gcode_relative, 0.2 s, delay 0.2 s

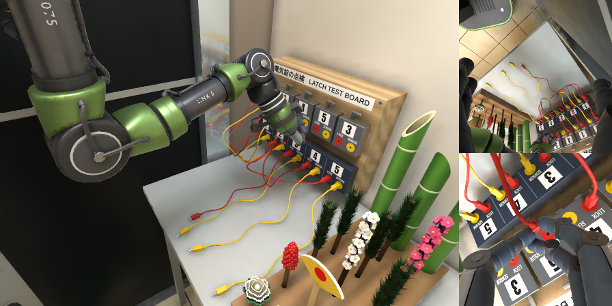R 312 -625 1026, 46 -60 -66, 87 16 46, 0, tips 0 -9 144, 12 11 147, -12 -3 142. L 309 -92 1183, 8 -21 -97, 96 -26 14, 126, tips 0 75 145, 12 -74 147, -12 -74 147. Base. Camera -282 -404 1370, 83 -4 -56, -5 -100 0

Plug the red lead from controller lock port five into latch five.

T1 G91 G1 X5.4 Y-12.7 Z0.5 A0.5 B0.2 C0.0 S0.0
